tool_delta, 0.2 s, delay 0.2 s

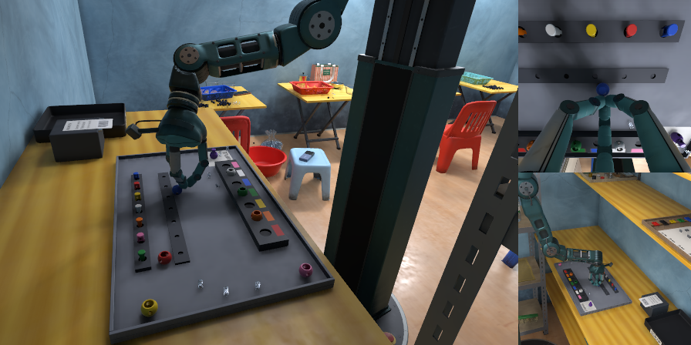R -142 357 633, 0 100 0, 18 0 98, 0, tips 0 -7 152, 7 4 152, -7 4 152. Base. Camera 394, 2 46 89, 100 -5 0

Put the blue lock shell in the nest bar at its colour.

R512494492500500500500t500512493i485491489m515491489 B500500500
